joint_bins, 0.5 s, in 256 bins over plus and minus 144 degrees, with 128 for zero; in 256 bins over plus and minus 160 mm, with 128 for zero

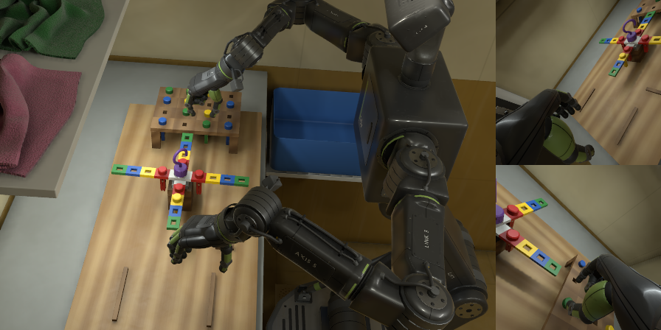R joints 87 54 -88 121 53 -80 69, 485 -198 149, 0 -7 -100, 100 0 0, 22, tips 15 21 124, 15 73 126, 6 43 74, -10 41 66, -21 39 60. L joints 97 84 -82 113 93 -67 4, 437 354 231, 0 2 -100, -90 44 1, 66, tips 15 -6 124, 21 -87 125, 4 -87 125, -13 -87 121, -27 -87 110. Torso joints 431. Base. Camera 388 1103 1161, -2 -74 -67, -100 -3 6

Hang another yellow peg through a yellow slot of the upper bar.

122 139 128 127 127 140 122 57 128 128 128 128 128 128 128 128 128 128 128 128 128 128 128 128 128 128 128 128 128 128 175 128 128 128 128 128 128 128 128 128 128 128 128 128 128 128 128 128 128 128
